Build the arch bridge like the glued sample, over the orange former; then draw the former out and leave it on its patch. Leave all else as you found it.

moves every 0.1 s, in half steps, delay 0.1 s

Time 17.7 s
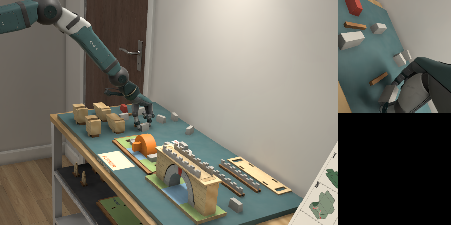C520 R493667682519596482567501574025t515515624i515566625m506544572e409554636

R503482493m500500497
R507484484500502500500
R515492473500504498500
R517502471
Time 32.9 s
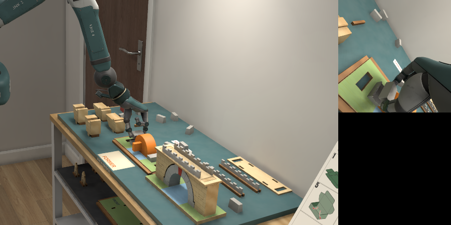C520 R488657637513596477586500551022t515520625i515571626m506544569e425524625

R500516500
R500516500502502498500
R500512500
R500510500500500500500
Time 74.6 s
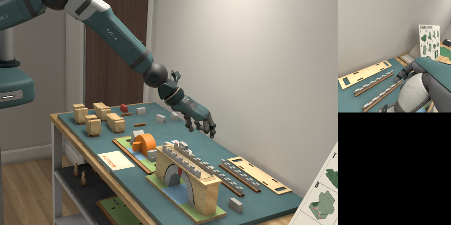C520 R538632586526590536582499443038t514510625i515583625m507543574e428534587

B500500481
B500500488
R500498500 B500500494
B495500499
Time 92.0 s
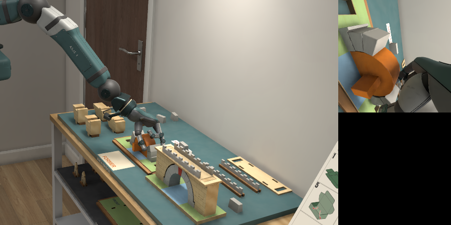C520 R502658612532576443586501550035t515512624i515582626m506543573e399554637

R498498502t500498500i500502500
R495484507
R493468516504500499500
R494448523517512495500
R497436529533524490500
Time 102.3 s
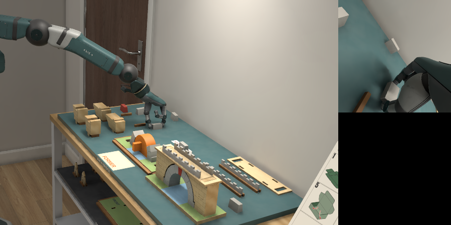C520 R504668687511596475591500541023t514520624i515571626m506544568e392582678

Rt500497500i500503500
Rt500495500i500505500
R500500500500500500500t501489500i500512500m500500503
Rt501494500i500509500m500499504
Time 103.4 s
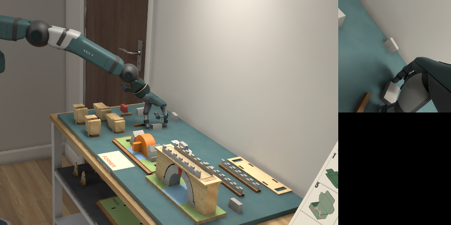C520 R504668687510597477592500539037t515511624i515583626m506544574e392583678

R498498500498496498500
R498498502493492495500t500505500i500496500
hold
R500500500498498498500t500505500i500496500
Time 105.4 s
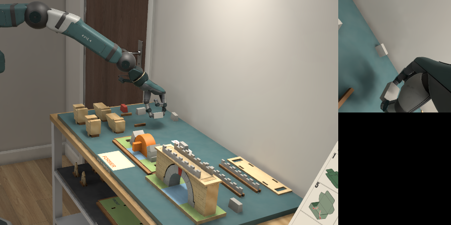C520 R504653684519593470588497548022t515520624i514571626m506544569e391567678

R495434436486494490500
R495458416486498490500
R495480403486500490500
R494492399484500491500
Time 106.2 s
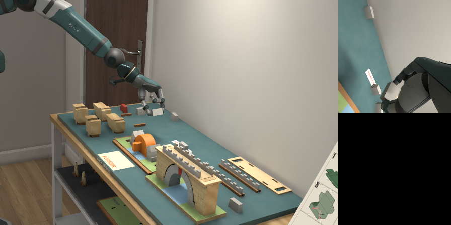C520 R502639650533581452586496551022t515520624i514571626m506544569e387550664

R493506396482502491500
R494510397482502493500
R496518409483502495500
R495528428485500495500
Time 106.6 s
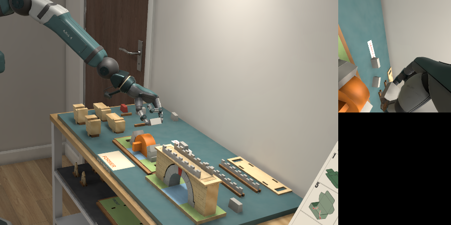C520 R501641625537571440586498550022t515520624i514571626m506544569e386552656

R497534452487500496500
R497534470491500497500
R498526486
R499516496498500498500
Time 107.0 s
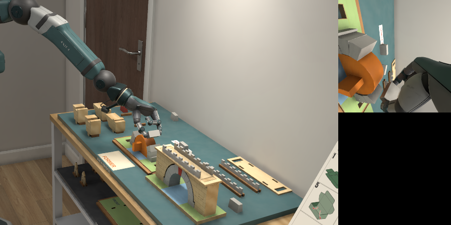C520 R501648615538565435586500551022t515520624i514571626m506544569e387559651

R500510500
hold
R500500500
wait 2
R500508498500500502500
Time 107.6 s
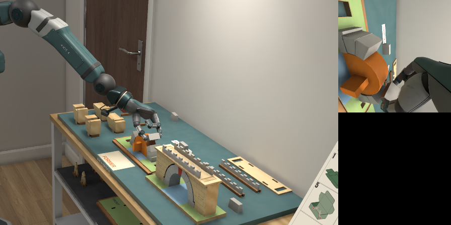C520 R501650615539565434586500551022t515520624i514571626m506544569e388561651

R500516498
R500516498
R500512500
R500510500
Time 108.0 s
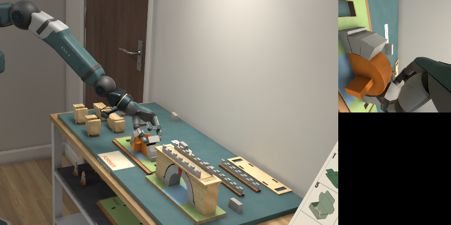C520 R501652615538565435586500551022t515520624i514571626m506544569e388563650

R500508500
hold
Rt499505500i501494499m500500499
R500500500
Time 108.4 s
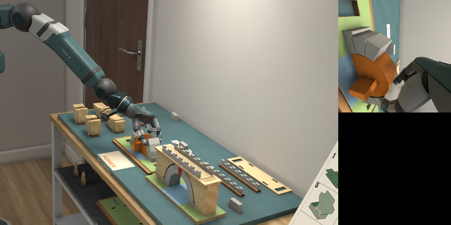C520 R501654615538565435586500551022t515520624i514571626m506544569e388564650

hold
Rt500504499i501496499
Rt500501500i500499500
Rt501499500i500501500
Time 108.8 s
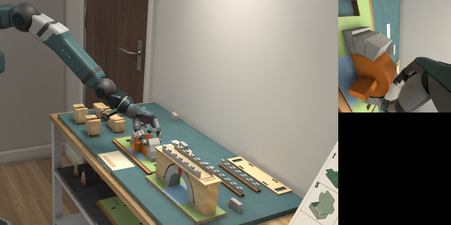C520 R501654615538565435586500551023t514519625i515570626m506544568e388565650

Rt501497500i500504500
Rt501495500i500505500
Rt500491500i500511500m500500503
Rt500495500i500508500m500500504
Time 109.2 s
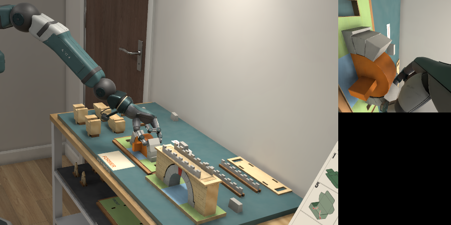C520 R501654615538565435586500551027t515517625i515574626m506544568e388565650

Rm500500505
hold
Rm500500502
R498498500t500498500i500502500
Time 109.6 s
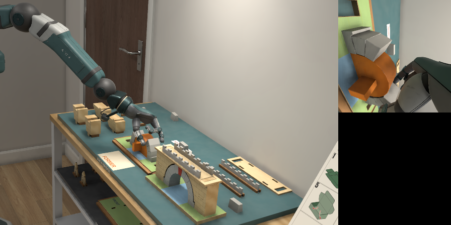C520 R501654615538565435586500551036t514512625i515582626m506543573e388565650

R494484509
R488468523500498502500
R487446539507498503500t501500500
R487434553513500504500
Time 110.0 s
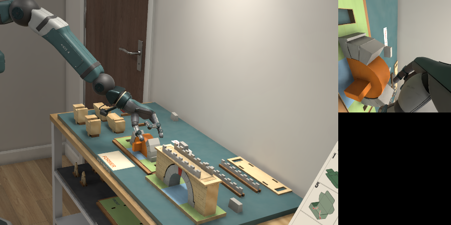C520 R499649618538566435586501552038t514510625i515583626m506543574e388560651

R487446575515498505500
R486468594515496505500
R486486604516496507500
R487494606516496507500
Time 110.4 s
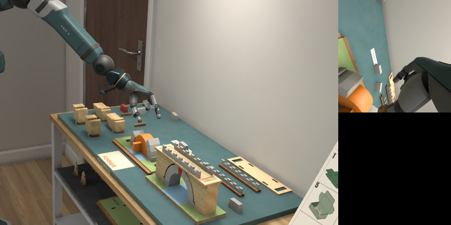C520 R496640636537574444585498553038t515510625i515584626m506543574e385546658

R487498608516496507500
R485498608516496507500
R487498608516496507500
R487500608514496508500
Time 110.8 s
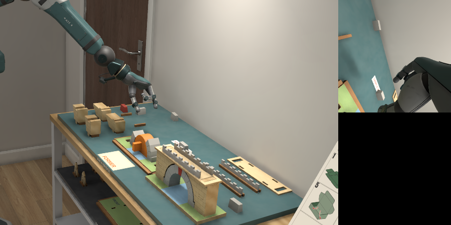C520 R493639660535582454583496555038t515510625i515584626m506543574e384541667

R487498608514494508500
R487496610512496510500
R487498610512496510500
R487498608512496510500
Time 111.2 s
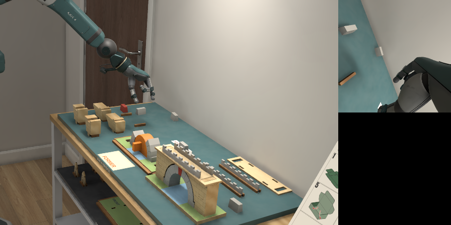C520 R490639683530588463581496558038t515510625i515584626m506543574e383539676

R487500608512496510500
R485500610512496510500
R485504610510496510500
R487512606510498510500
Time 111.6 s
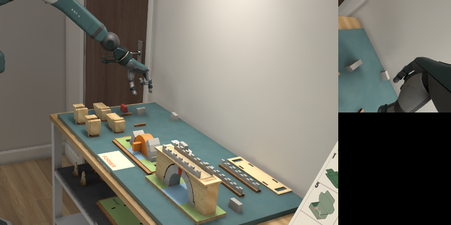C520 R487639707524593472580497560038t515510625i515584626m506543574e382540686

R490536593510500510500
R491560575508502511500
R496568547508504509500
R500562522505504505500
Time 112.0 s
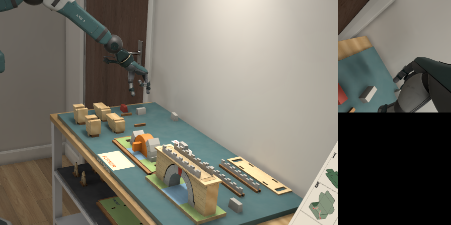C520 R485649725516596478580500560038t515510625i515584626m506543574e384548694

R499536508502502502500
hold
hold
R500500500
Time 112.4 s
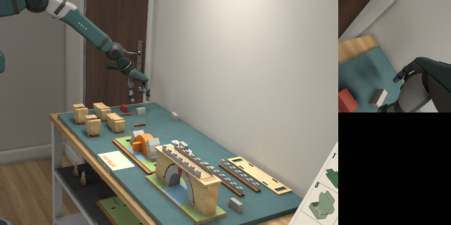C520 R485656727514597479581500558038t515510625i515584626m506543574e386555696

R502504500
R503522495
R504538491500502500500
R506542491
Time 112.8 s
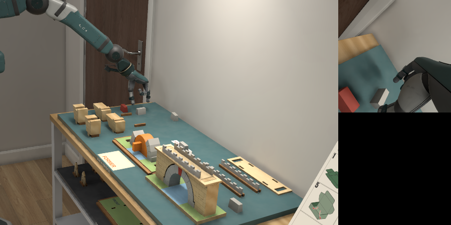C520 R485659726514597479581500558038t515510625i515584626m506543574e386557696

R505534493
R503524493
R501518496t500504500i500496500
hold
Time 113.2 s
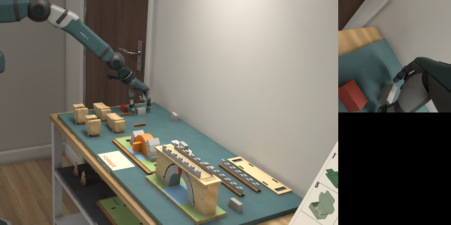C520 R487666725514597479582501557038t515510625i515584626m506543574e388564696

Ri500496500
Rt500503500i500495500
Rt500503500i500495500
Rt500503500i500495500
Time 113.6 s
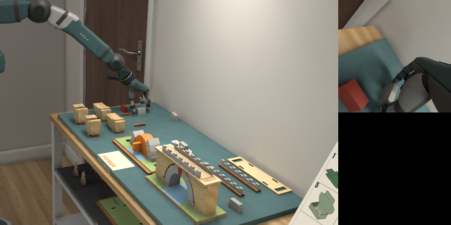C520 R487666725514597479582500557031t515514625i515578626m506543574e388565696

Rt500504500i500494500
Rt500504500i500493500
Rt500505500i500493500
Rt500505500i500493500
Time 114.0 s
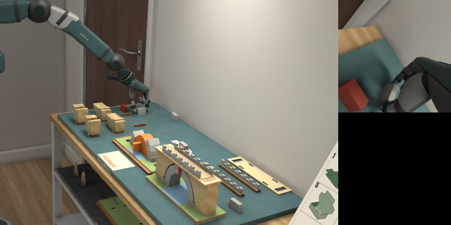C520 R487666725514597479582500557024t515518625i515571626m506543574e388565696

Rt500503499i501496499
Rt500504499i501495499m500500498
Rm500500497
Ri500496499
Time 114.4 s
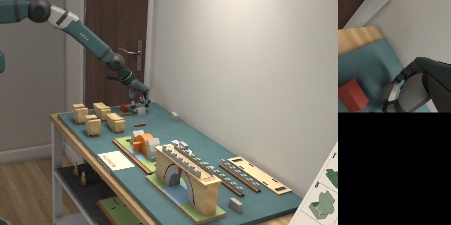C520 R487666725514597479582500557023t515518625i515570626m506544573e388565696

Rm500500497
R500488502
R501480506
R500488512
R501504516
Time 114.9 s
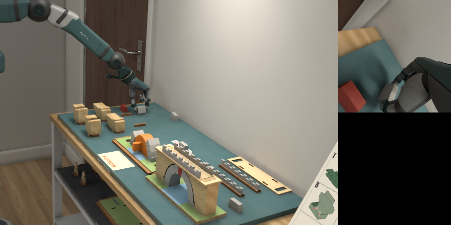C520 R487664725514597479582500558023t515518624i515570626m507544569e388563696

R502514510
R501514504502502500500
R502508500509512504500
R504502497516522509500
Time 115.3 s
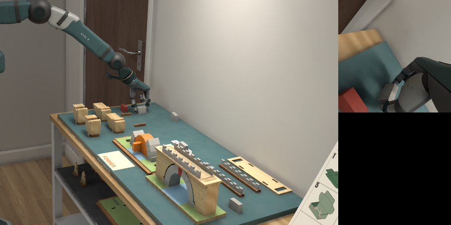C520 R487666728514597480582500557023t515519624i515570626m507544569e388566697

R503502495518528511500
R501502496520532511500
R501502496522532508500
R501502494521532506500
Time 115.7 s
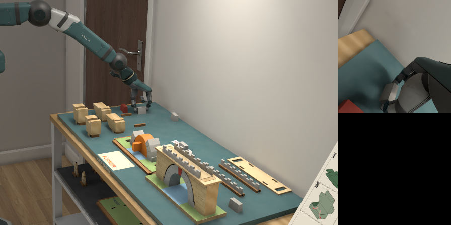C520 R487667727504600491592500540023t514519624i515570626m507544569e388568696

R501502494521532506500
R501502494521532506500
R499502494523532504500
R499502494523532502500
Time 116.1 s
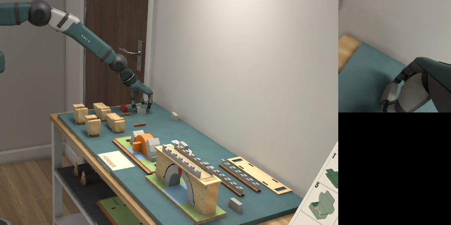C520 R487667727499600508599500517023t514519624i515570626m507544569e389567695

R499502494524530500500
R499502494524530500500t502504499m500500499
R499502494524530498500
R497502494526530495500
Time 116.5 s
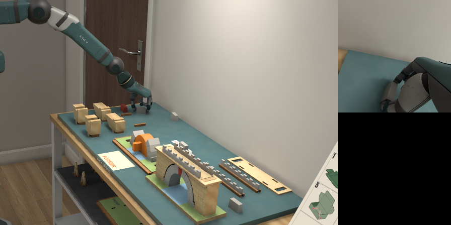C520 R487667727502597526600500493023t515519624i515570626m507544569e388565693

R497504494528528495500
R497504494527528493500
R497504494529526491500
R495504495529524491500
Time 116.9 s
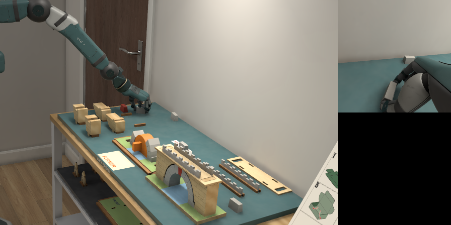C520 R487668726513589543596500471023t516518624i515570626m507544569e388563693

R495504495528522489500
R495504497530522486500
R495506497530520485500
R495504497526516485500
